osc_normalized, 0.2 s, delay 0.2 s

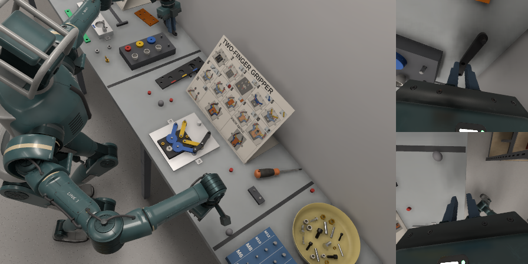R 541 -328 906, 0 0 -100, -72 -70 0, 22. L 470 612 837, 19 -23 -96, 76 64 0, 15. Base. Camera 360 -699 1995, 14 52 -84, 99 -7 13

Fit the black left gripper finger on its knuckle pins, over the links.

[0.000, 0.000, 0.000, 0.000, 0.000, 0.000, 0.60, 0.007, -0.166, 0.142, 0.035, 0.007, -0.153, 1.00, 0.000, 0.000, 0.000]
